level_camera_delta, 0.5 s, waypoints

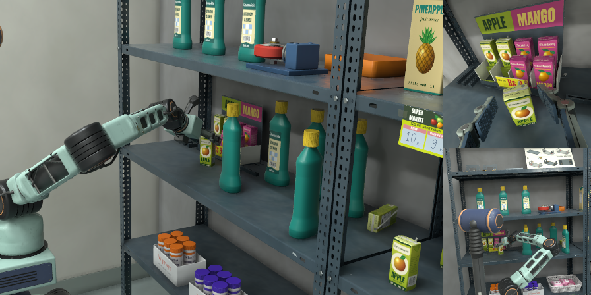R -39 439 1774, 41 46 79, 89 -1 -46, 76. Base. Camera 532, 1 25 97, 100 -3 0

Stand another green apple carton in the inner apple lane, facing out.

R500500500500500500468 B500500500
